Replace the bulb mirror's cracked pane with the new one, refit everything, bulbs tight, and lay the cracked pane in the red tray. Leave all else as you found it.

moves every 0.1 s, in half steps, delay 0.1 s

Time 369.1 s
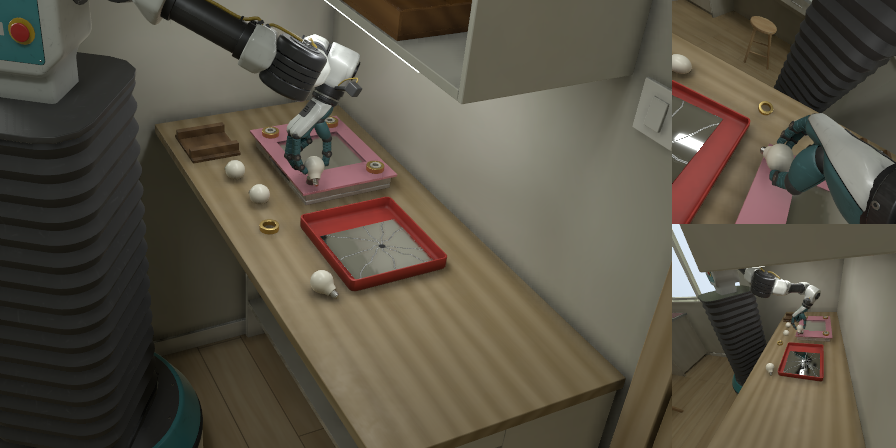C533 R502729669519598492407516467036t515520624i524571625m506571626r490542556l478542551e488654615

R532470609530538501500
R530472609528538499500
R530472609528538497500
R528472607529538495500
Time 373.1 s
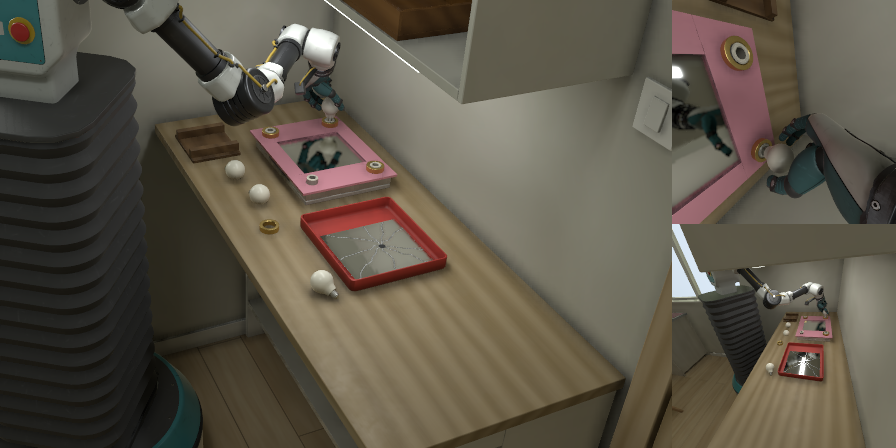C533 R509731740554580525430526567055t515512625i524582625m506582626r490541562l478540556e463683644

R504494502478526516500l501499503
R507492509457550530500r500500502
R505488512455554534500r500500502l500500502
R499492510465542529500r500500502
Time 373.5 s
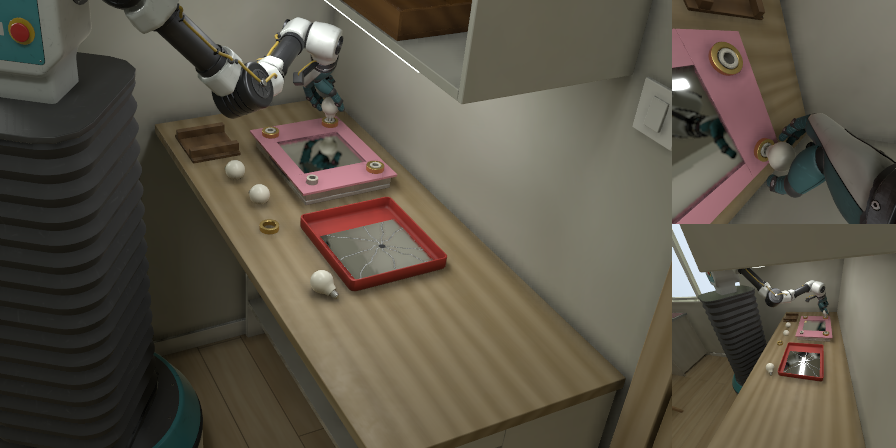C533 R510731740545589500441530575055t515512625i524582625m506582626r490541564l479539559e461679660

R500494502478530522500
R502494500482524518500
R502494500484524519500
R502494502484524519500
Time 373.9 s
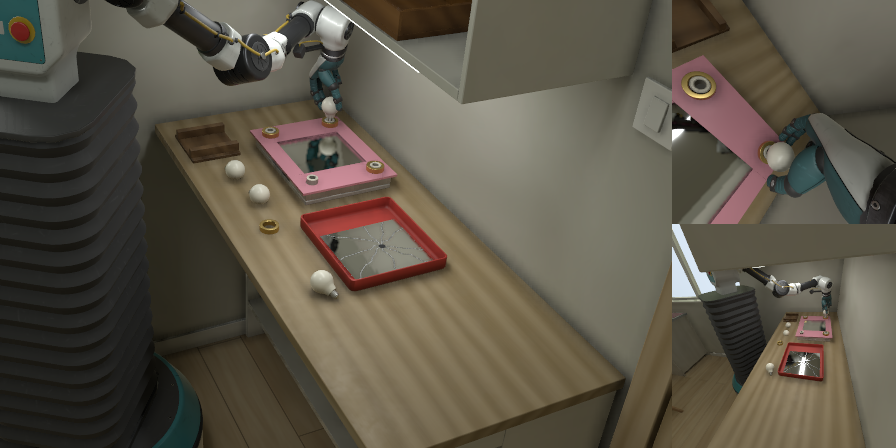C533 R510731740529593478452534581055t515512625i524582625m506582626r490541566l479539560e461671673

R500494502484522517500t500506500i500494500m500494500
R498494502489514511500t500512500i500488500m500488500
R496494500496508504500i500488500m500487500
Rt500502499i500499499m500498499
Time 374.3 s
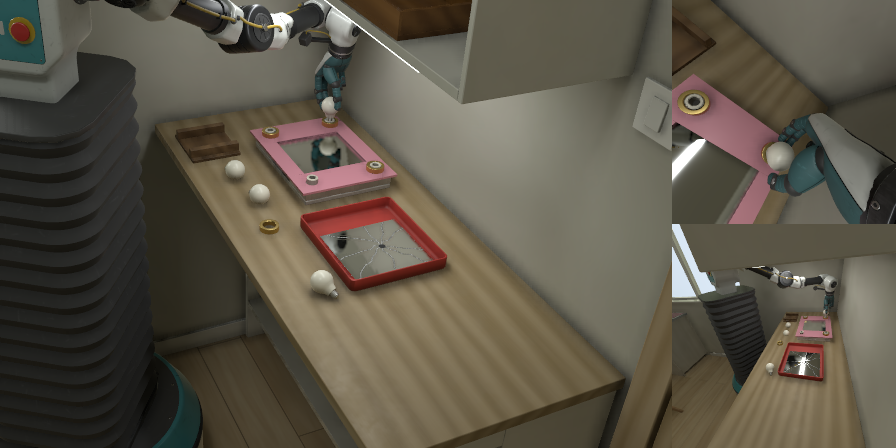C533 R510731741516593466459537583040t515519625i524574626m506574626r490541566l479539560e461660682

R497496494500510498500t501510498i499497499m500498498r500500499l500500498
R500496496500542500500t502520495i499493498m500493497r500500497l501500497
R500496498500580500500t502525494i498488498m500489497
R502496498500606500500t503523494m499489496r500500497l501501497
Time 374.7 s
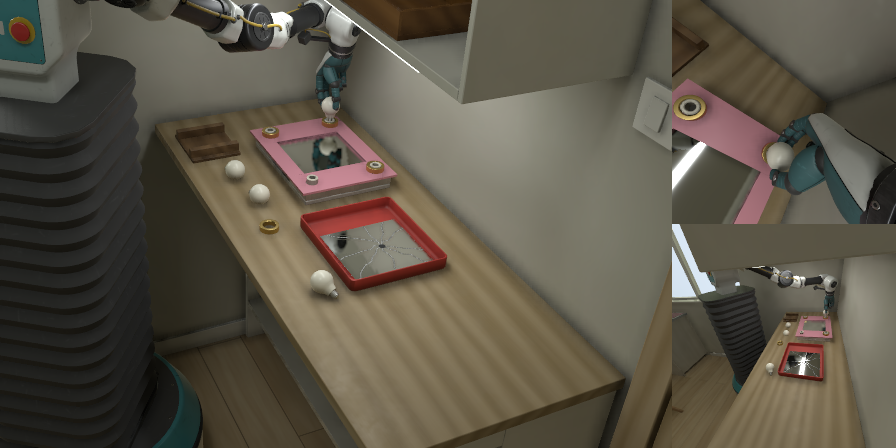C533 R510731740510593464474538589036t515521624i524573625m506573625r490541564l479539558e461665679

R502496498500612498500t503524493i498486497m499487496r500500497
R502496498500614498500l501500498
R502494496500614498500r500500497l500500498
R500494496500618500500l500500498
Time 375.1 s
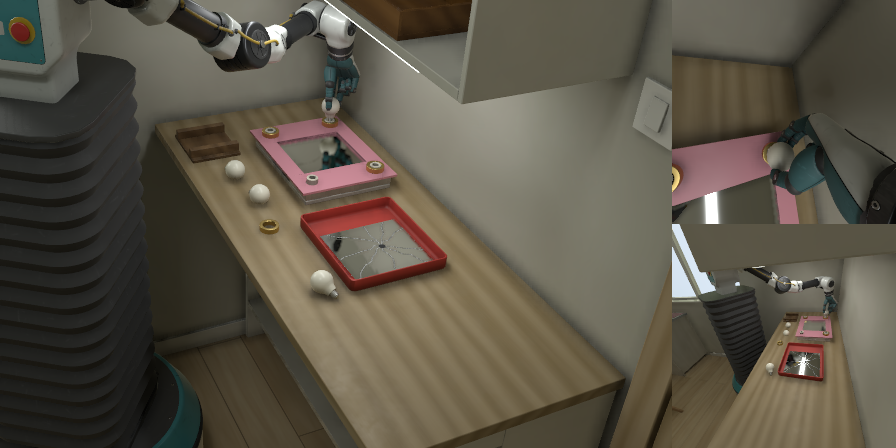C533 R510731740484593466541538583035t514522624i524572625m505572625r490541561l479539555e459672673

R501496494500622500500
R499496494502622498500r500501497l500501498
R499496494500624498500
R497496494500624498500
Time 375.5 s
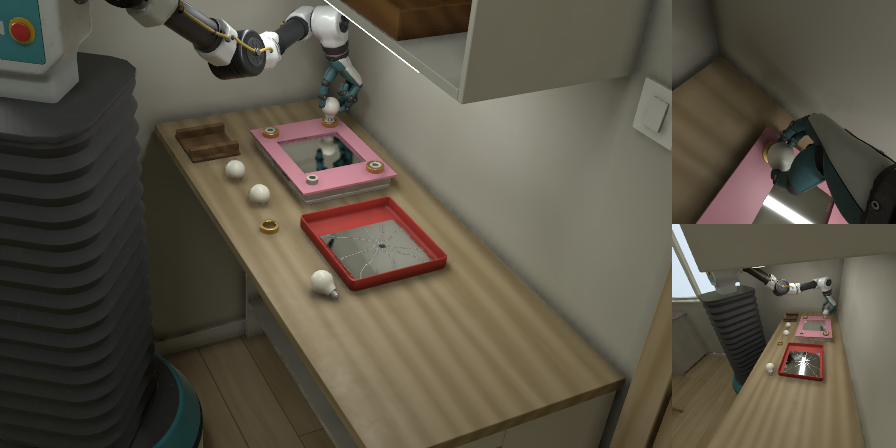C533 R510731740464593489588537529035t514522624i524572625m505572625r490541558l479540553e456674673

R497494494500622500500
R495494493500624500500t505524494r499501499l500501499
R494496495500622500500
R494494497500598500500t503513498i499493499m500493499
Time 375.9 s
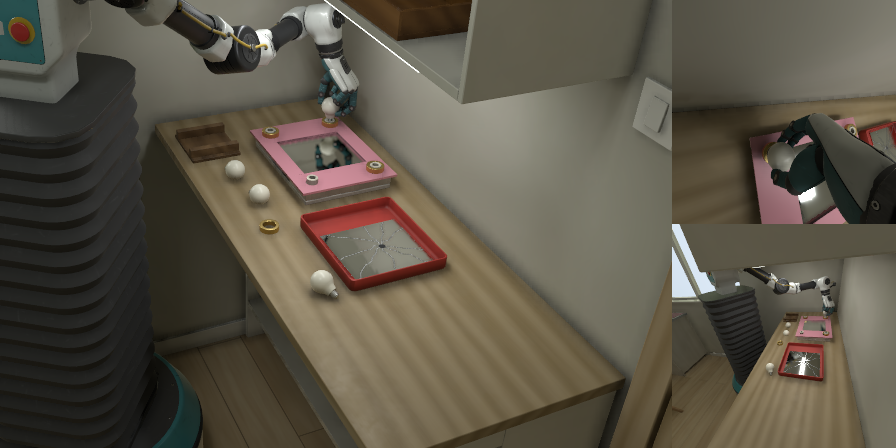C533 R510732740467593518581538455035t513522624i524572625m505572625r490542557l478541551e454670679

R494494499500552500500t500500499i500501500m500499500r501499501l500499501
R496494500t500498500i500502500m500502500
Rt500496500i500504500m500504500
Rt501491501i500508500m500508500r500500502l501500502
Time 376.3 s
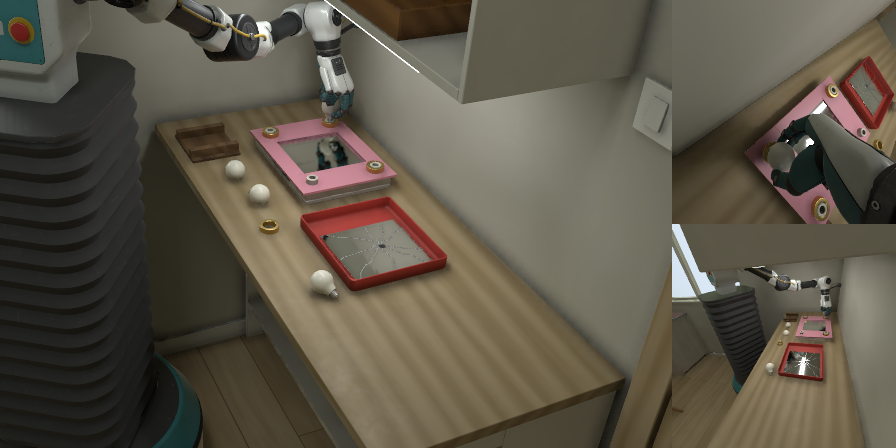C533 R510731740475593528562538431039t513520624i524574625m505574626r491541557l478540552e453668682

Rt502492500i500508500m501508499r499500504l501498503
Ri500505500r499499503l501499505
Rt501498500i500501500m501501500r500500502
Rr500500502l500500503
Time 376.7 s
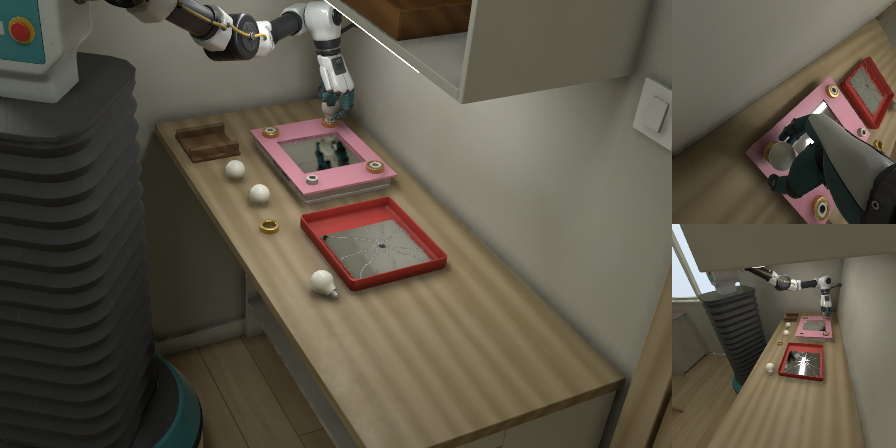C533 R510731741475593528562538431055t514512624i524582625m506583625r490540561l479539556e453668682

R496496496r500500502
R497496494r500500502l500500502
Rr500500502
Rr500500502
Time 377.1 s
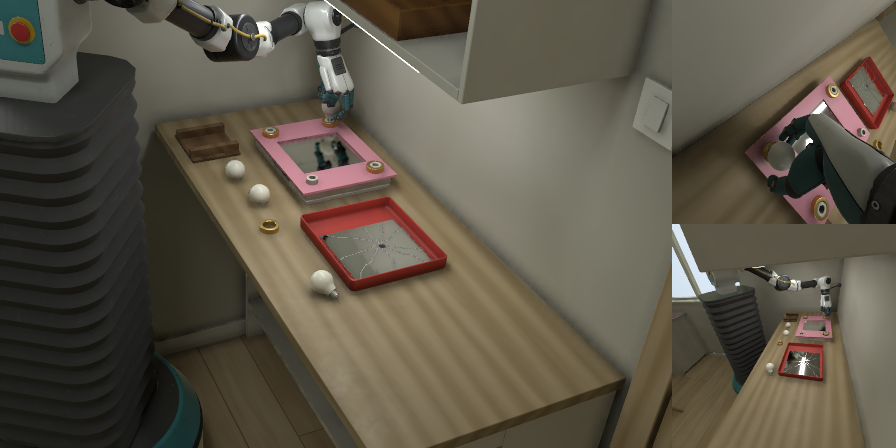C533 R509731740475593528562538431055t514512624i524582625m506582625r490540563l478539558e454669681

Rr500500502
Rr500500502
R498494498500496500500
R500494498500464500500
R500494500500422500500
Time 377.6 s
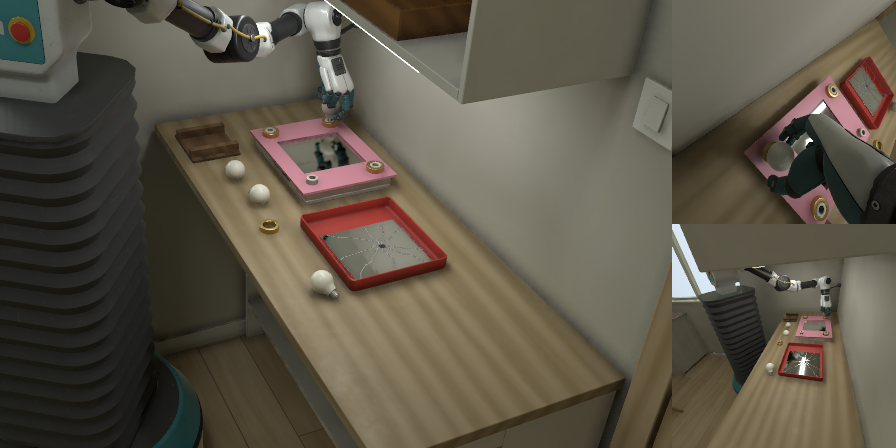C533 R509731740474593527564538433055t514512624i524582625m506582625r490540566l478539559e454669680

R500496502500390500500
R500496504500380500500
R500496504500378500500
R498496504500378500500
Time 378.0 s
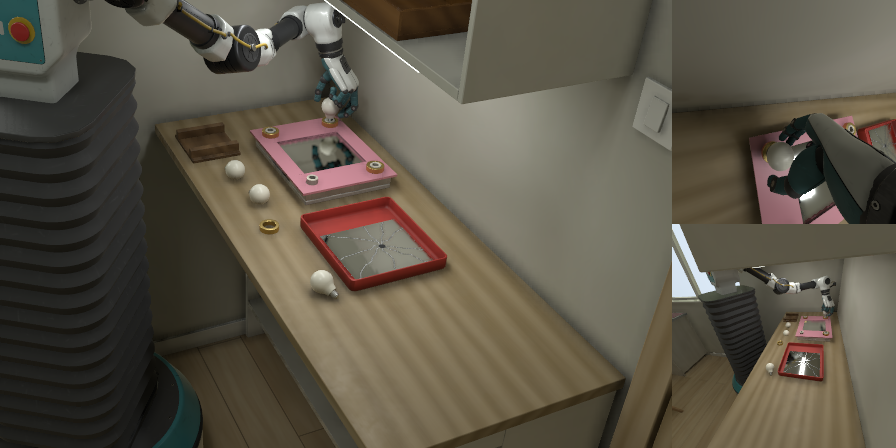C533 R510731740462593504592538490055t515512624i524582625m506582625r490540566l478539559e455673675

R496496504500380500500
R494496503502380500500
R494496503502380500500
R494496499500384500500
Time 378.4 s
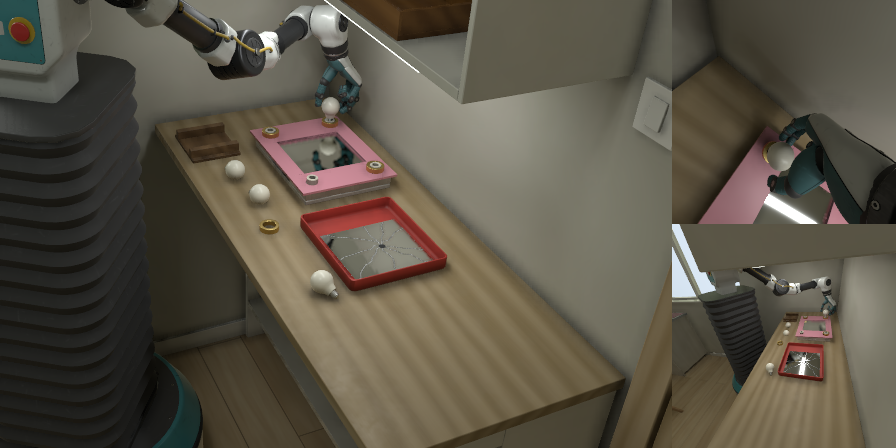C533 R509731740471592476571538559055t515512624i524582625m506582625r490540566l478539559e458673672

R494494499500386500500
R492496499500386500500
R492494499502386500500
R492496497502386500500
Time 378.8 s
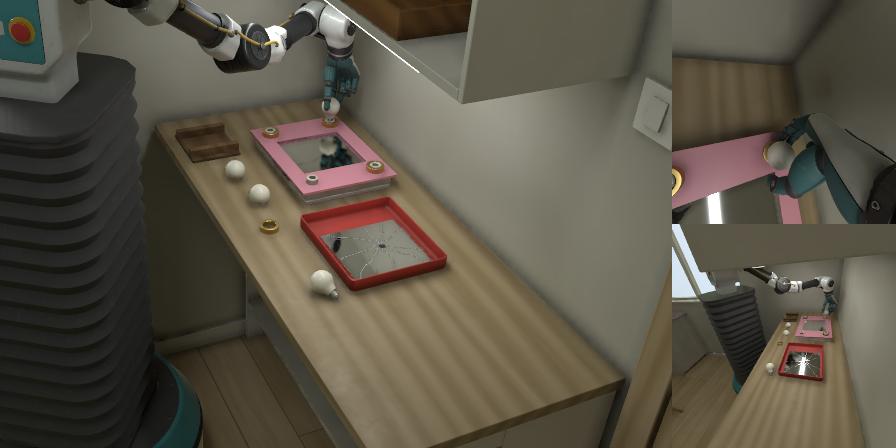C533 R510731740496592462510538592055t515512624i524582625m506582625r490540566l478539559e460668676

R494494497502408500500t500511500i500489500m500489500
R494496495500448500500t500512500i500488500m500488500
Rt500512500i500488500m500488500
Rt501503500i500500499m500500499
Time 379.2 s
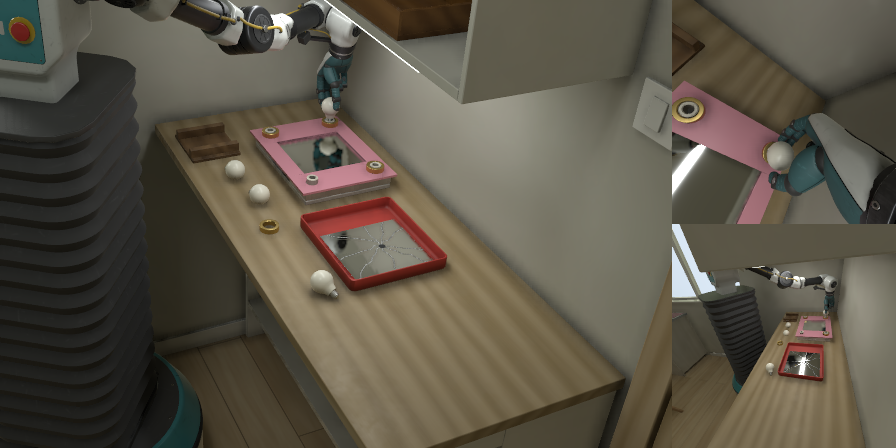C533 R510731740514593465464537585038t514520624i524574626m506574626r490540566l478539559e461662680

R499494494500520500500t501506499i499495499m500496498r500500499
R501494494500560498500t502516496i499491498m500491497r500500497l500500498
R502496496500594498500t503524493i498485497m499485495l501500497
R502496496500610498500r500500497
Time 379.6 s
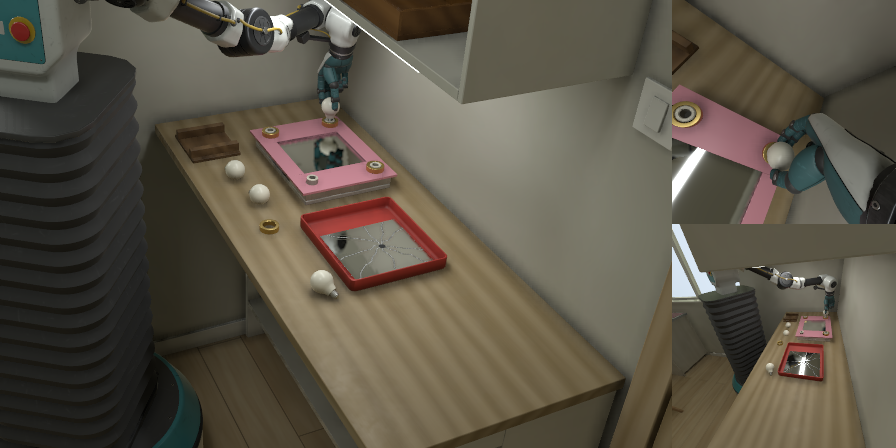C533 R510731740506593463484538591036t514522624i524573626m507574625r490540564l478539558e460667676

R502494496500614500500t503524493i498484496m499484495r500500497l501501498
R503494494500614500500r500500497l501501498
R503494494500616498500r500500497l500500498
R501494492500618498500r500500497l500500498
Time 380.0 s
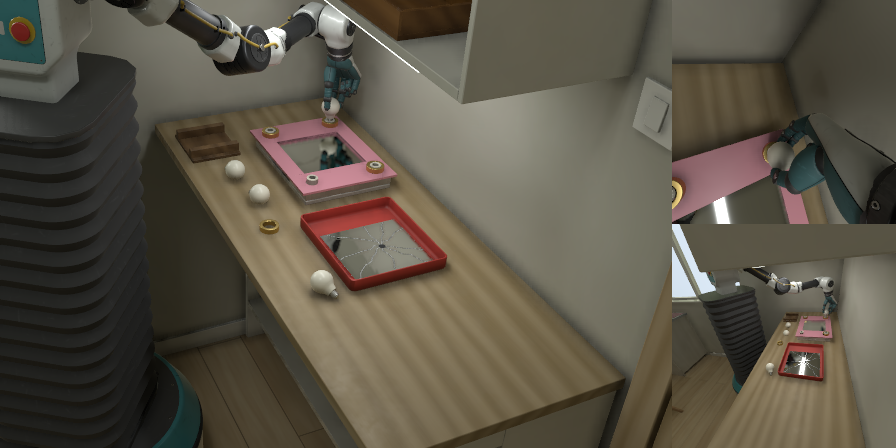C533 R510731740479592469551538577035t515523624i524573625m506573625r490540561l479540555e459673672

R501494492500620498500
R499494492500620498500m500485495r500501497l500501498
R499494492498620498500
R497494492500620500500
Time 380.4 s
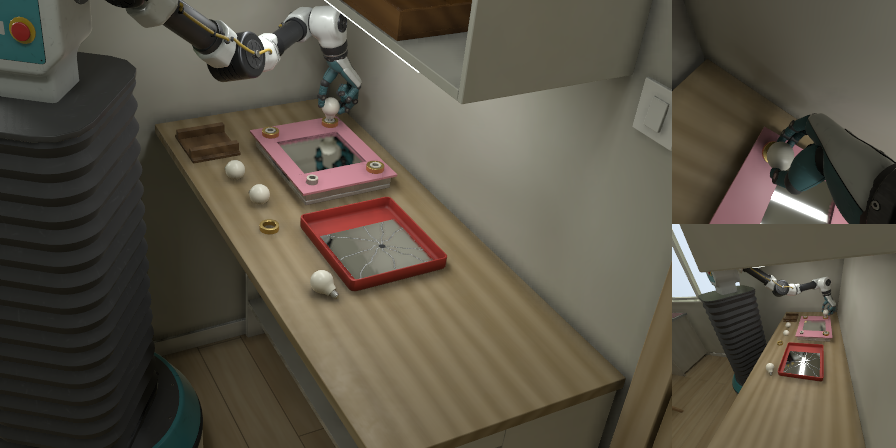C533 R510732740463593493591538518035t515522624i524573625m506573625r490541558l479540553e456674673

R497494492500622500500t502524493r499501499l500501499
R495494491500620498500
R495494493498614498500t501518496i499489498m500489497
R494494495498574498500t500506499i500496499m500496499r501500500
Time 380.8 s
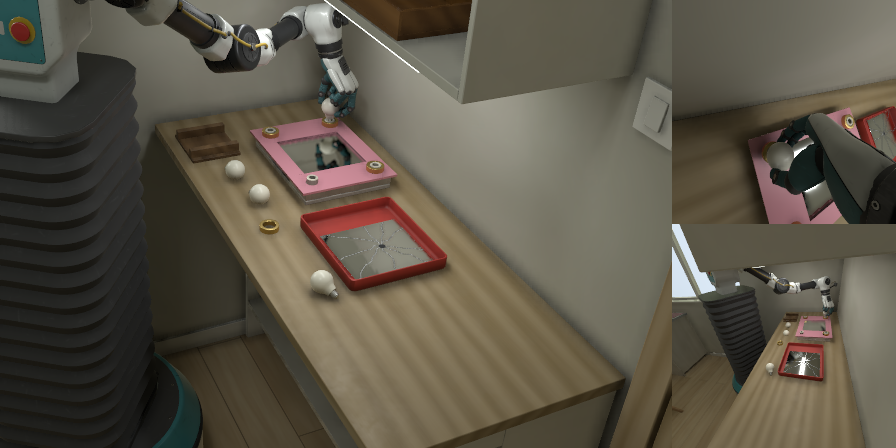C533 R509732740469593522576538447035t515522624i524572625m506572625r490542557l478542552e454670680

Rt500499500i500501500m500501500l500499501
R498494498t501497500i500504500m500503500
Rt501496500i500505500m500505500
Rt501491500i499510500m500509499r499500503l501499502
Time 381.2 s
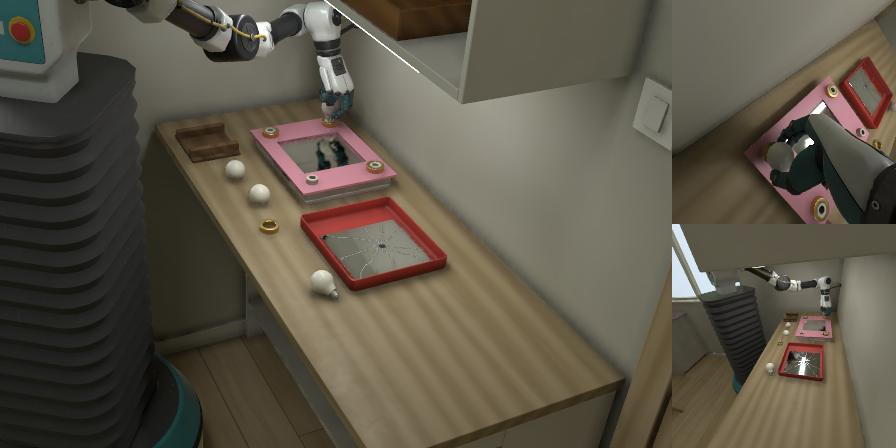C533 R510731740475593527562537431041t514519624i524575625m506575626r491542557l478541552e453668682

Rt501493500i499506500m500506499r499499504l501498503
Rt500495500i499503500r499499507l501499505
Rt500499500
Rr500500504l500500503
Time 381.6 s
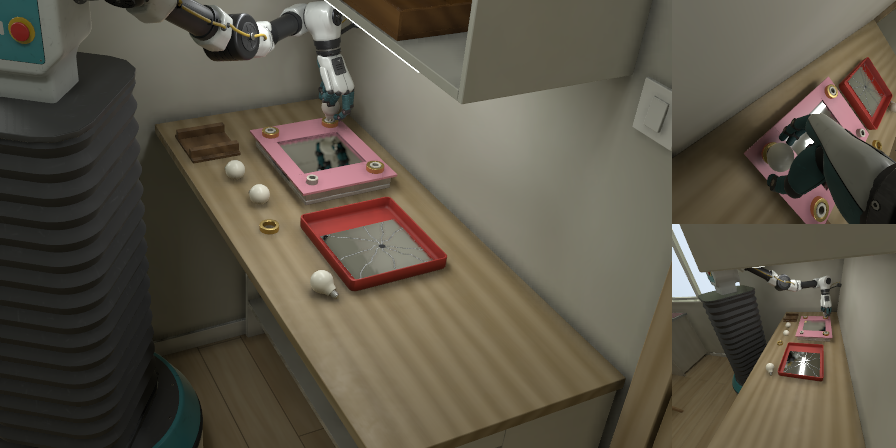C533 R510731740475593527562537431055t515512624i524582625m506582625r490541562l479539556e453668682

R496496498r500500502l500500502
Rr500500502l500500502
hold
hold
R498496500502456500500
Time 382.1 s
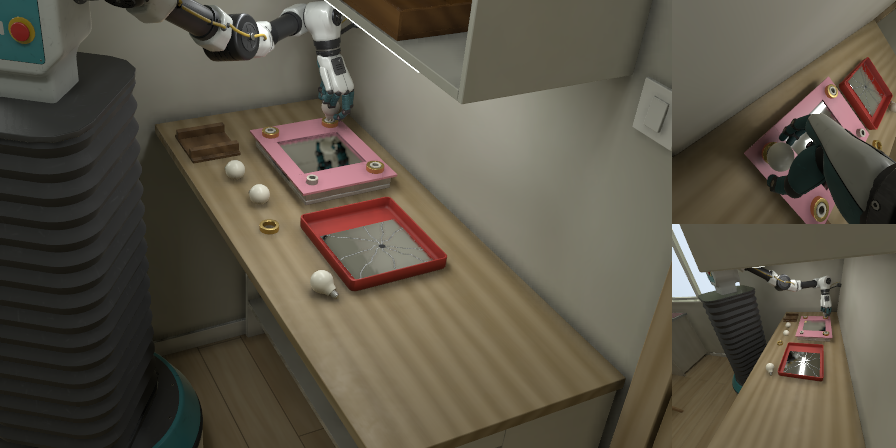C533 R510731740475593527562537431055t515512624i523582625m506582625r490541566l478539560e453668682

R500496502502410500500
R502496502500380500500
R500494504500380500500
R498496504500380500500
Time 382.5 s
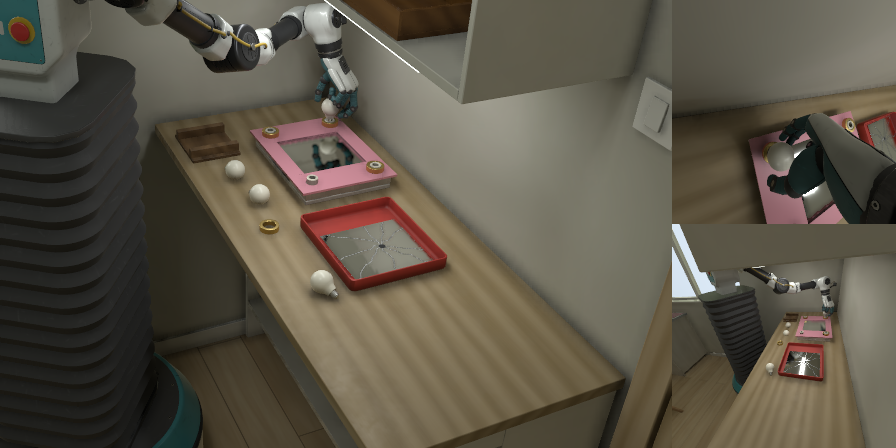C533 R510731740463593506591537484055t515512624i523582625m506582625r490541566l478539560e455673676

R496496504500378500500
R496494504500378500500
R496494504500380500500
R494496503502380500500
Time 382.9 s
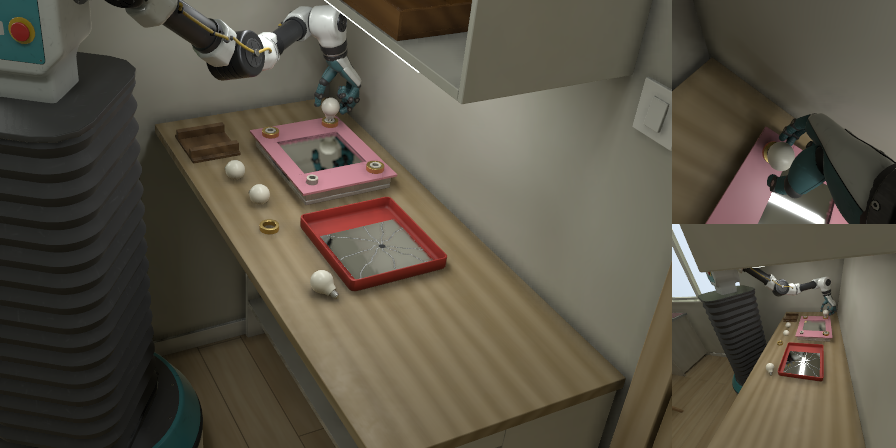C533 R509731740470593477574538555055t515512624i523582625m506582625r490541566l478539560e457673672

R494496501502384500500
R494496499500386500500
R492494499500384500500
R492496497500386500500
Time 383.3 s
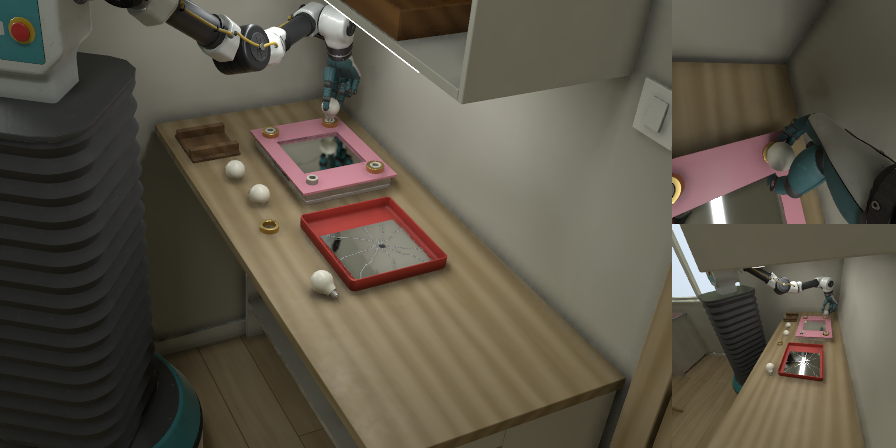C533 R509731740494593463515538591055t515512624i523582625m506582625r490541566l478539560e460669675

R492496497502388500500t500501500i500499500m500499500
R492496497502416500500t500512500i500488500m500488500
R494494497500456500500
Rt500511500i500489500m500489500
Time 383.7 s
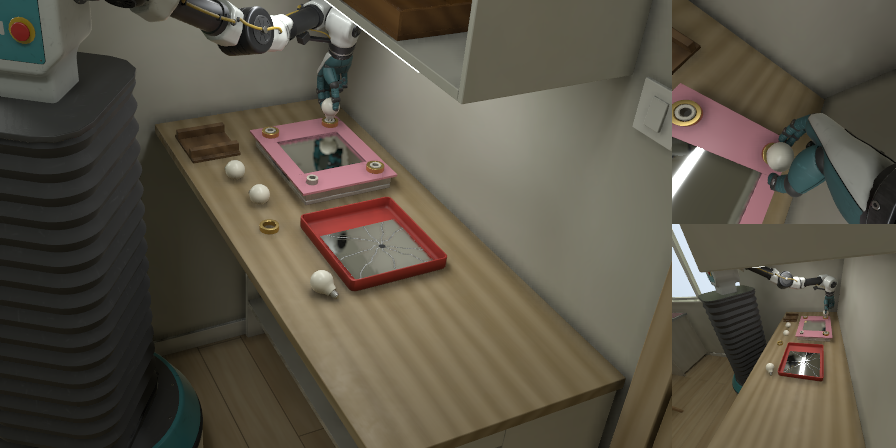C533 R509732740514593466464537585039t515520624i524574626m506574625r490541566l478539560e461662680

R498494496500502500500t500502499i500499499m500500499
R498494496500528500500t501512497i499494498m500496498r500500498l501500498
R500494496500566498500t502522494i499490497m499492497r500500497
R502494496500596498500t502523494i499488497m499489497l501500497
